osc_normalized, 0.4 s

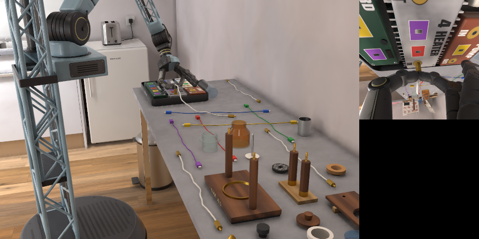R 574 109 78, 0 -54 -84, 97 -22 14, 0, tips 0 -13 157, 30 107 170, 0 7 159, -30 107 170. Base. Camera -250 -1659 599, 41 85 -33, 90 -44 -3

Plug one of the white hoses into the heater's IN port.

[0.002, 0.003, 0.066, 0.000, 0.000, 0.000, 1.00, 0.000, -0.006, 0.000, 0.000, 0.008, -0.004, 0.000, 0.000, 0.000, 0.000, 0.010, -0.003, 0.000, 0.000, 0.000]
